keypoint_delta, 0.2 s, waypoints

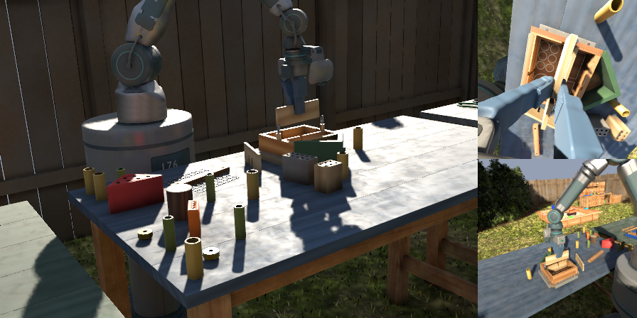R 160 292 1512, 3 100 1, 55 -1 -83, 7. Base. Camera 1191, -1 28 96, 100 5 0

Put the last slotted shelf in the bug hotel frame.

R500515499505501495497501507 B500500500
